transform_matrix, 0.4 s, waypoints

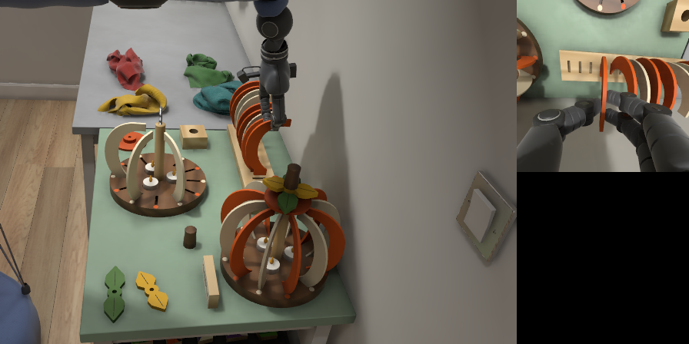R 911 -89 209, 18 13 -98, -2 99 13, 0, tips 0 -11 176, 15 11 178, -15 11 177. Base. Camera 580 -1170 830, 23 79 -57, 97 -19 13
matrix: -0.984 -0.024 0.178 0.911 -0.001 0.992 0.128 -0.089 -0.180 0.126 -0.976 0.209; gripper: 0.000; thumb: 0.000 -0.011 0.176; index: 0.015 0.011 0.178; middle: -0.015 0.011 0.177
base: 0.000 0.000 0.000

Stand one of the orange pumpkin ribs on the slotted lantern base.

matrix: -0.982 -0.069 0.173 0.872 -0.047 0.991 0.127 -0.093 -0.181 0.117 -0.977 0.281; thumb: 0.000 0.012 0.163; index: 0.015 -0.010 0.168; middle: -0.015 -0.009 0.169
